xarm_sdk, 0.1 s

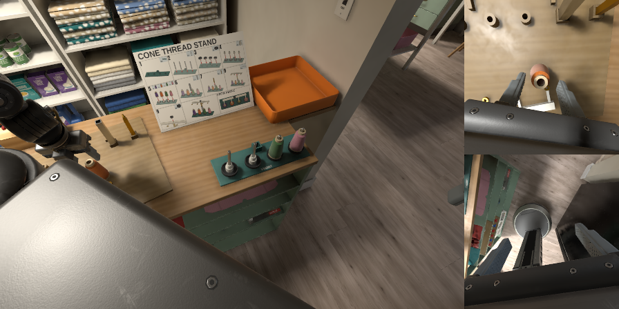R 362 -222 1269, 0 0 -100, 0 -100 0, 110. L 223 615 980, 16 13 -98, 65 -76 0, 54. Base. Head 29 54. Camera 113 36 1526, 51 29 -81, 49 -87 0
right.set_servo_cartesian([361.8, -221.6, 1269.1, -179.9, -0.1, 0.0])
right.set_gripper_position(850)
left.set_servo_cartesian([223.1, 615.0, 980.2, 179.7, -11.8, 40.9])
left.set_gripper_position(419)
base.move(0.0, 0.0, 0.0)
head.move(29.3, 54.2)

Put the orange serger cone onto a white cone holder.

right.set_servo_cartesian([362.2, -221.5, 1269.0, -179.9, -0.1, 0.0])
left.set_servo_cartesian([223.1, 615.1, 959.0, 179.7, -11.8, 40.9])
